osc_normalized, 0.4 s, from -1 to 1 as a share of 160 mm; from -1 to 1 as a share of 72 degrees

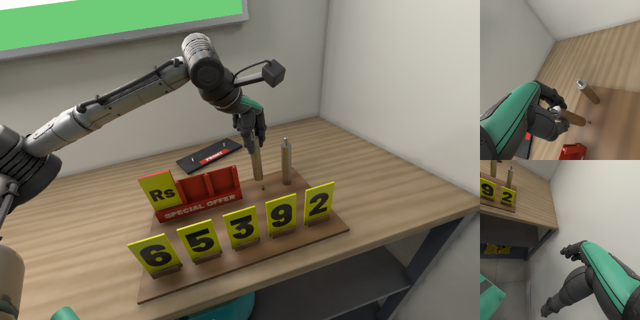R 248 -291 274, 0 0 -100, 99 17 0, 96, tips 15 -12 123, 21 106 124, 4 106 125, -13 107 122, -28 104 102. L 557 233 146, 0 0 -100, -100 -4 0, 17, tips 15 -30 124, 24 -62 125, 6 -62 125, -10 -42 56, -22 -41 51. Base. Head 30 18. Camera 212 46 357, 70 48 -53, 48 -87 -14

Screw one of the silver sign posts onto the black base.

[0.000, 0.000, 0.000, 0.000, 0.000, 0.000, -1.00, 0.000, 0.000, 0.000, 0.000, 0.000, 0.000, 0.000, 0.000, 0.000, 0.000, 0.000, 0.000, 0.000, 0.000, 0.000, 0.084, 0.506, 0.085, -0.002, 0.000, 0.153, 0.95, 0.000, 0.006, 0.000, 0.000, 0.000, 0.000, 0.000, -0.012, 0.004, 0.002, -0.011, -0.005, 0.000, 0.000, 0.000, 0.000, 0.000, 0.000, 0.000, 0.000]
